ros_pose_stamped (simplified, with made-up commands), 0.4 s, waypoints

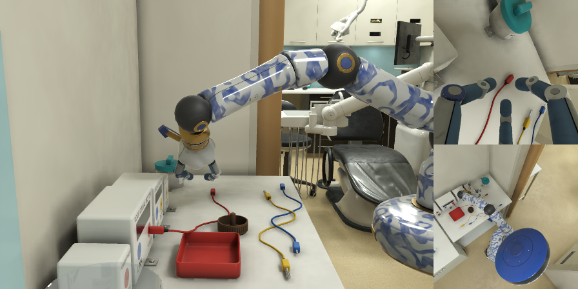R 655 68 986, 15 -73 -67, -78 -50 37, 33, tips 0 -24 147, 21 12 146, -21 12 147. Base. Camera 384 1070 1269, 21 -96 -20, -98 -22 0
pose: {position: {x: 0.6552, y: 0.0679, z: 0.9856}, orientation: {x: 0.833, y: -0.375, z: 0.240, w: 0.327}}
gripper: {position: 0.0326}
thumb: {thumb_x: 0.0000, thumb_y: -0.0243, thumb_z: 0.1469}
index: {index_x: 0.0211, index_y: 0.0121, index_z: 0.1464}
middle: {middle_x: -0.0210, middle_y: 0.0122, middle_z: 0.1469}
base: {forward: 0.0000, left: 0.0000, turn_left: 0.000}

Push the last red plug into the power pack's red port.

pose: {position: {x: 0.6572, y: 0.0436, z: 0.9760}, orientation: {x: 0.807, y: -0.434, z: 0.213, w: 0.338}}
gripper: {position: 0.0324}
index: {index_x: 0.0205, index_y: 0.0115, index_z: 0.1463}
middle: {middle_x: -0.0206, middle_y: 0.0118, middle_z: 0.1468}
base: {forward: 0.0002, left: 0.0001, turn_left: 0.000}
